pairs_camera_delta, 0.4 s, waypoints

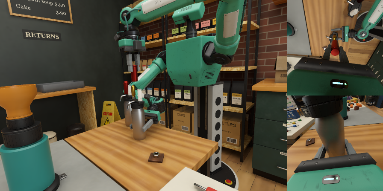R -25 145 719, -51 43 -74, -83 -5 55, 60. L -42 -117 693, 6 98 18, 76 -16 63, 27. Base. Camera 323, -6 -98 -18

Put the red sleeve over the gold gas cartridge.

R: position x=+0 y=+0 z=+0 rotation rx=+0.1 ry=+0.0 rz=-0.2 grip=-11 | L: position x=-10 y=+16 z=+9 rotation rx=-0.6 ry=-10.8 rz=-2.1 grip=-11 | base forward=+0 left=+0 turn_left=+0.0
